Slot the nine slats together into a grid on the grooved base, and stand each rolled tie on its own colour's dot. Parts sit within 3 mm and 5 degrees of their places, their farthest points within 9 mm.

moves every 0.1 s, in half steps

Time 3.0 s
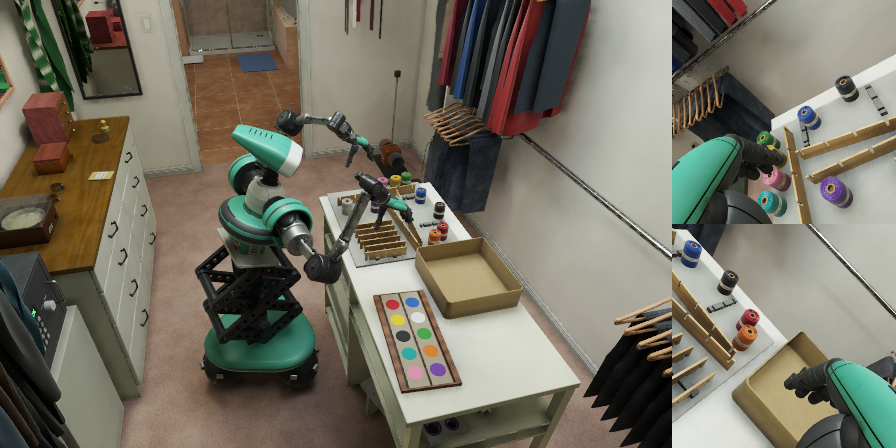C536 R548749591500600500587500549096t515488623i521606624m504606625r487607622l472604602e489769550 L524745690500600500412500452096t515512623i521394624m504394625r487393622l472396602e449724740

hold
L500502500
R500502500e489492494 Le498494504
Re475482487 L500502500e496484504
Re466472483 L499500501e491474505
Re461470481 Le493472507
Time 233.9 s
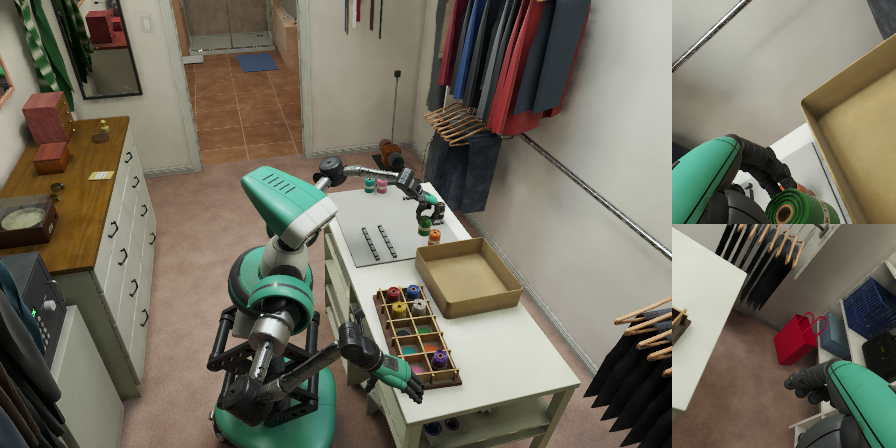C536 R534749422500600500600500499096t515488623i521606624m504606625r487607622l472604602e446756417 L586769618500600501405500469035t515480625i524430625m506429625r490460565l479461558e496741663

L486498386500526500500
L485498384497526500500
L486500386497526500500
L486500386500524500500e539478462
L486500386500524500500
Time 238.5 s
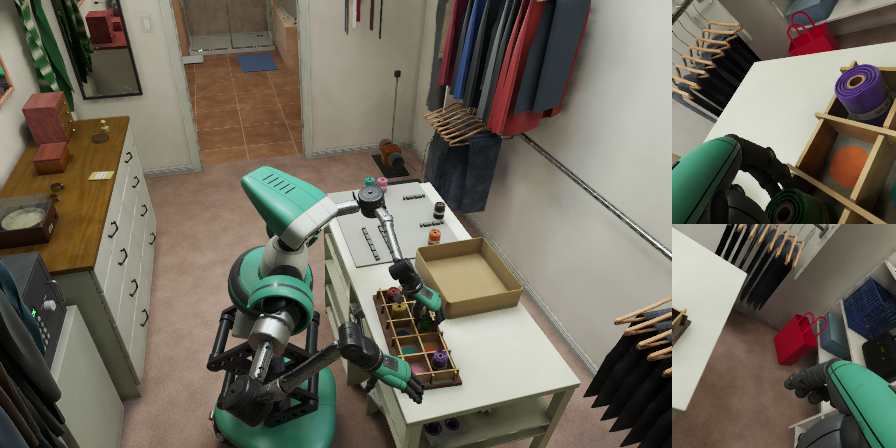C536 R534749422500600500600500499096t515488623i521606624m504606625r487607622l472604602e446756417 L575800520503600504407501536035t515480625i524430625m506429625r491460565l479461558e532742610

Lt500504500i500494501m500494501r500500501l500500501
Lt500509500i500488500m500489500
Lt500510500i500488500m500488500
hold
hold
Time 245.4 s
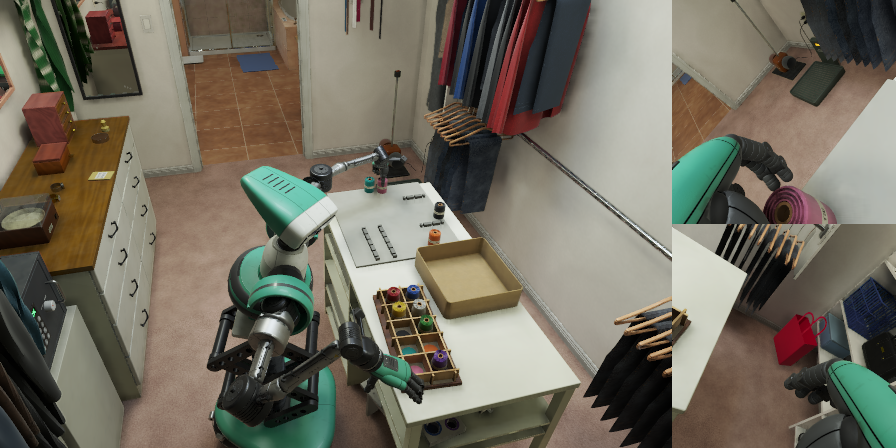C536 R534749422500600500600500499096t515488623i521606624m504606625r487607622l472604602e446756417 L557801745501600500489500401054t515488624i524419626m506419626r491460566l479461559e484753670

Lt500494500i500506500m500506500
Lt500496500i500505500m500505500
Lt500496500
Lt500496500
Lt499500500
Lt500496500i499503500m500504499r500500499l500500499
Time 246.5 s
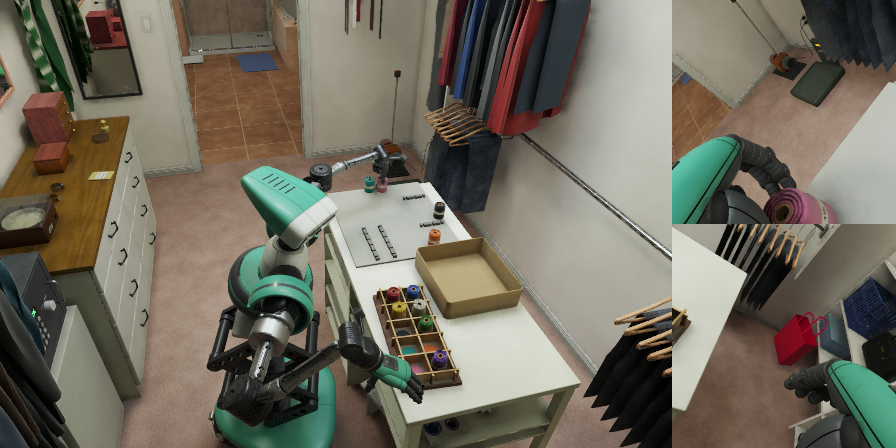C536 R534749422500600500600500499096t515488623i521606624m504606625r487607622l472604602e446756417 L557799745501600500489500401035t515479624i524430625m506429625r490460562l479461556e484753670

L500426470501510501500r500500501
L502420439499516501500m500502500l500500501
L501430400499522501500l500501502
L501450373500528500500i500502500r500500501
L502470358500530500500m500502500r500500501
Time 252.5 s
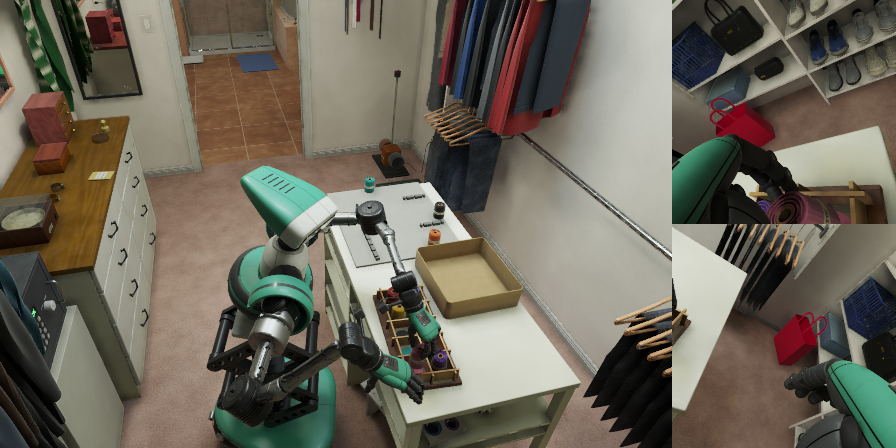C536 R534749422500600500600500499096t515488623i521606624m504606625r487607622l472604602e446756417 L562788480500600500437500578030t515478624i524434626m507433625r490460564l479461558e531740584

hold
hold
hold
L497504500503500495500
L494510500503500489500
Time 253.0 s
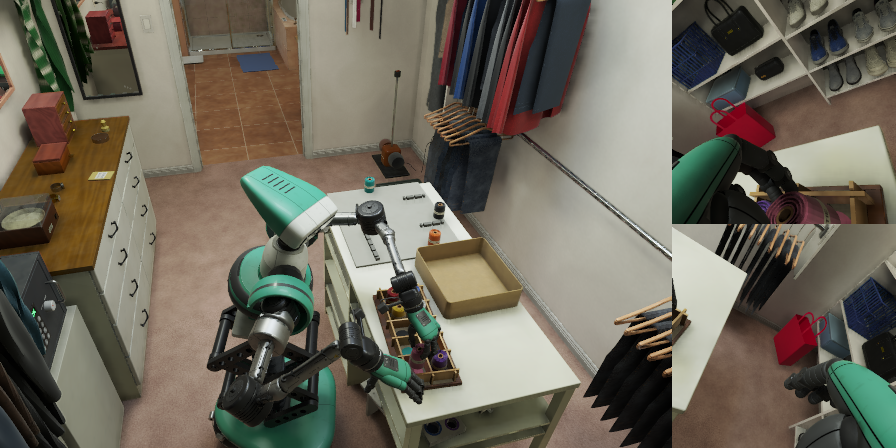C536 R534749422500600500600500499096t515488623i521606624m504606625r487607622l472604602e446756417 L562788480501600500437501578030t515478624i524434626m507433625r490460564l479461558e530740583

L494518500e504518502
L497526500502500496500
L499534501
L500534500e504526502
L500532500e505534503
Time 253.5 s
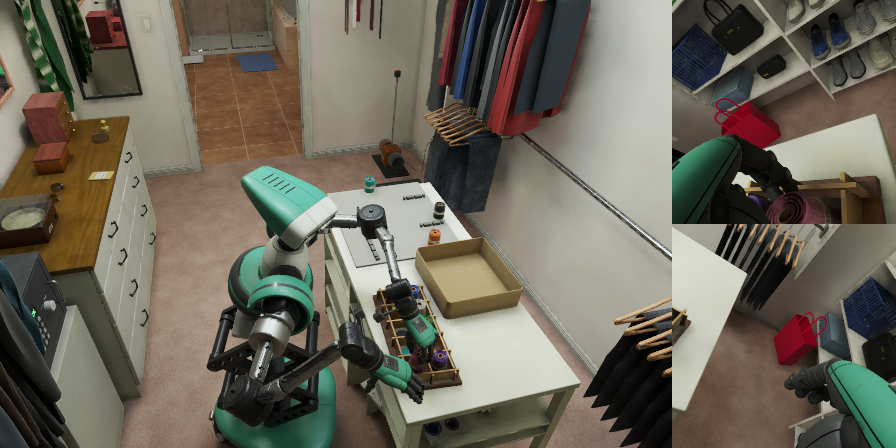C536 R534749422500600500600500499096t515488623i521606624m504606625r487607622l472604602e446756417 L562795480505600502437502578030t515478624i524434626m507433625r490460564l479461558e531745583

L499526501e504530502
L499516501
L500508500
L500504500
hold
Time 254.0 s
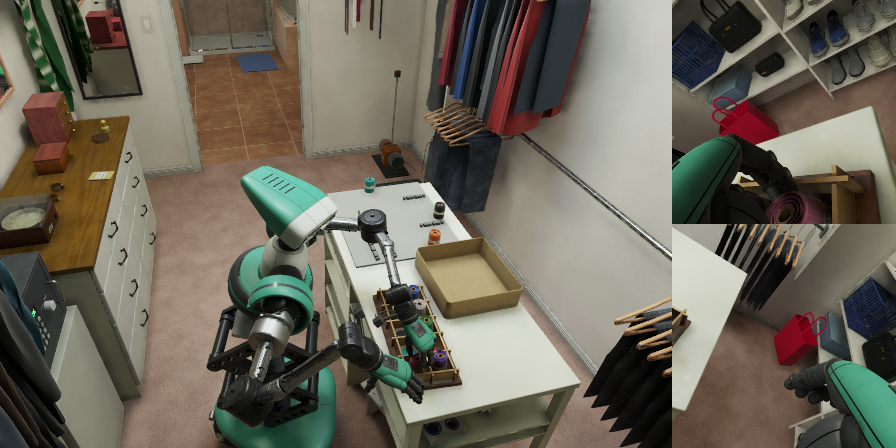C536 R534749422500600500600500499096t515488623i521606624m504606625r487607622l472604602e446756417 L561799480505600502437502578030t515478624i524434626m507433625r490460564l479461558e532749583

hold
Lt500499500i500499500m500499500r500500501
Lt500505500i500492500m500493500
Lt500510500i500485500m500485500r500500501l500500501
Lt500512500i500485499m500485500r500500501
hold
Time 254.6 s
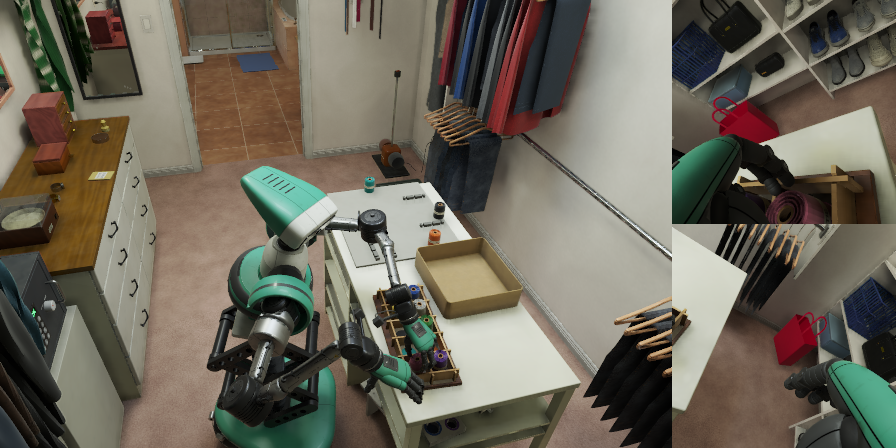C536 R534749422500600500600500499096t515488623i521606624m504606625r487607622l472604602e446756417 L561799480505600502437502578051t515486624i524420626m507420626r490460566l479461559e532749583

hold
hold
hold
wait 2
L500480500
L500462506
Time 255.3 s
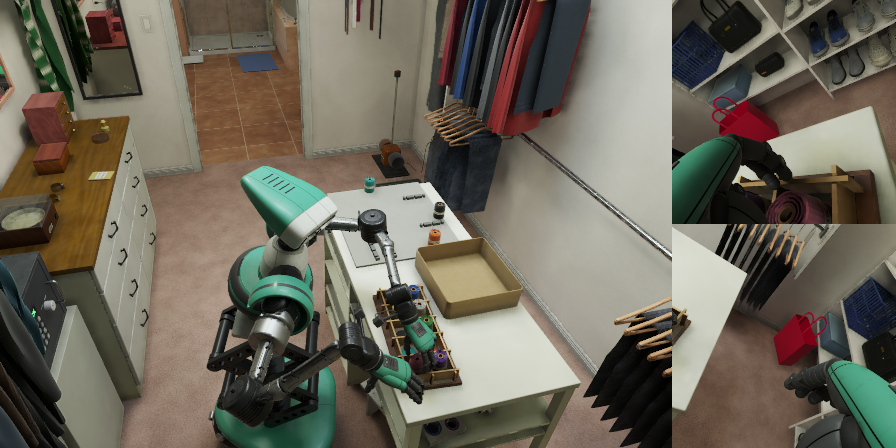C536 R534749422500600500600500499096t515488623i521606624m504606625r487607622l472604602e446756417 L562798480505600502437502578060t515491624i524416625m507416625r490460566l479461559e532749583

L496452538500492500500
L493458576500482500500
L491468607500476500500e506470594
L490482624500472500500e500472608
L490492633501468501500
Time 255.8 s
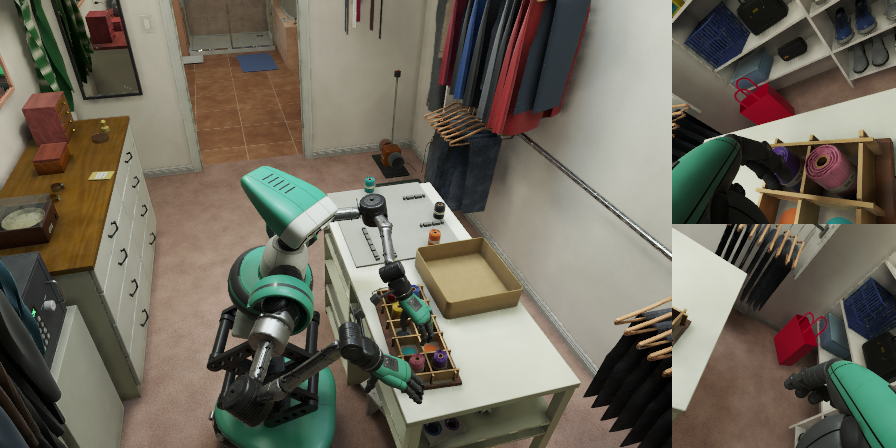C536 R534749422500600500600500499096t515488623i521606624m504606625r487607622l472604602e446756417 L560789500506600502426503567060t515491624i524416625m507416625r490460566l479461559e533742602

L490496633500466503500
L490498633500464503500e479494605
L488500634503462503500e470488599
L488500634503460503500
L489500631501458501500
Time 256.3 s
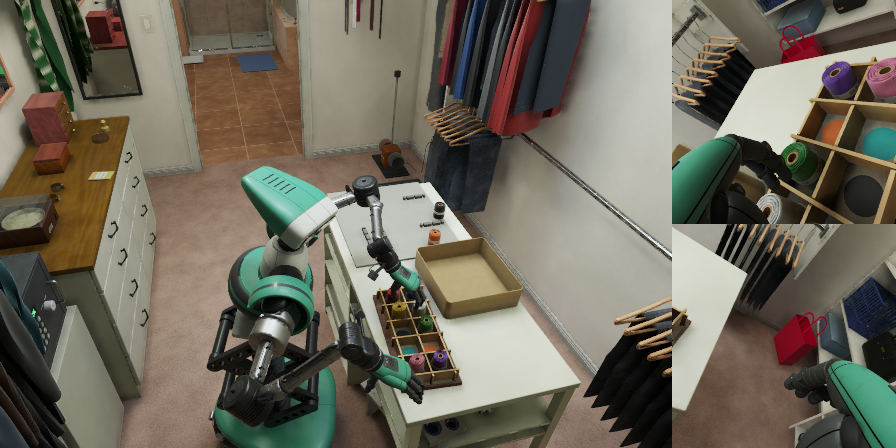C536 R534749422500600500600500499096t515488623i521606624m504606625r487607622l472604602e446756417 L557788534504600503408502540060t515491624i524416625m507416625r490460566l479461559e527741629

L490500633501458501500
L490500633501456501500e444502588
L490500633501454501500e437502586
L490500633501454501500e432508580
L490500633500454503500e425512575
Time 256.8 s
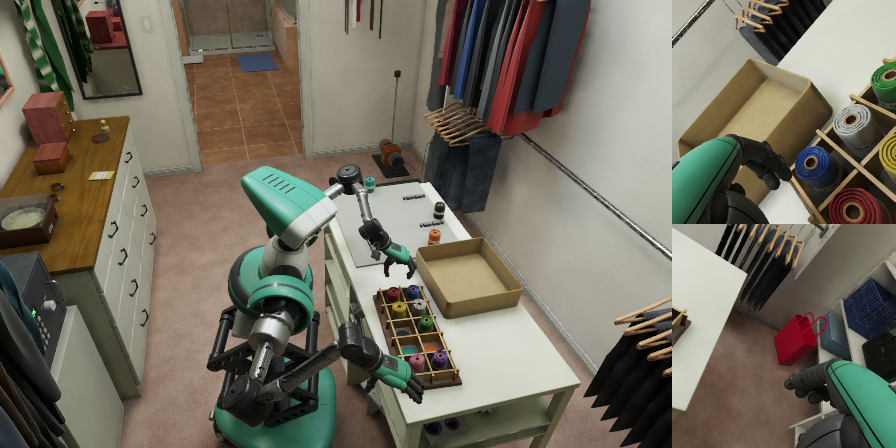C536 R534749422500600500600500499096t515488623i521606624m504606625r487607622l472604602e446756417 L555788568502600503400502502060t515491624i524416625m507416625r490460566l479461559e512742651

L490500633500452503500
L488502634501452501500
L488502634501452501500
L491500634501450501500
L491500634501450501500
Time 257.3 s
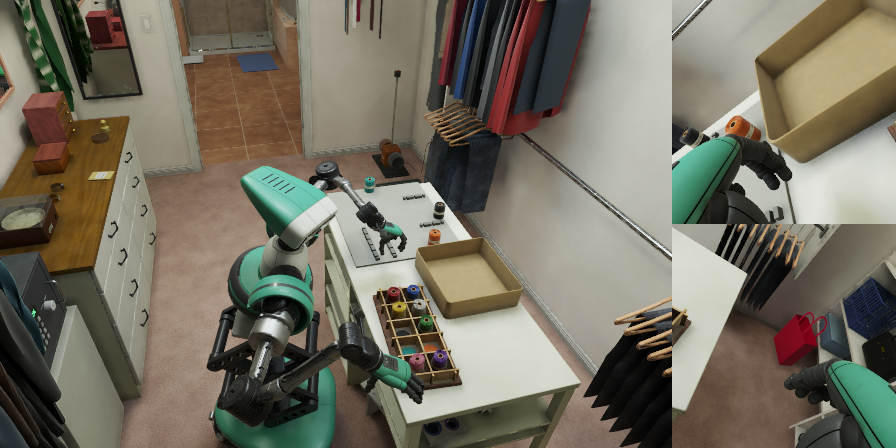C536 R534749422500600500600500499096t515488623i521606624m504606625r487607622l472604602e446756417 L552788602500600502408501460060t515491624i524416625m507416625r490460566l479461559e490748667

L490502633501450501500
L490502633500450500500
L490500633500450500500
L491500634500452500500
L490500633501452501500
